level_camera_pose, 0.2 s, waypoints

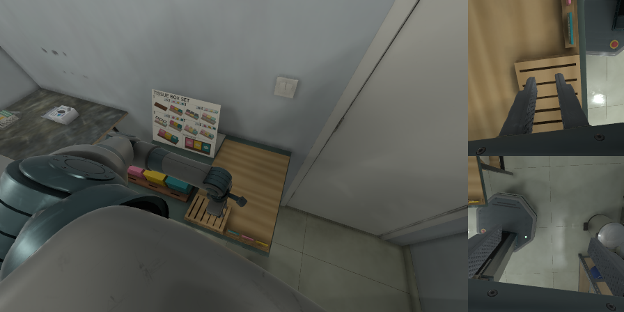R 436 287 12, 0 100 0, 86 0 -52, 128. L -50 734 251, 0 100 0, -33 0 -95, 28. Base. Camera 837, 0 81 59, 100 0 0
R609572253500600500586500448128 L487683313500600500467500405028 B500500500

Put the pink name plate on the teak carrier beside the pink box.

L501685301500600500467500406028
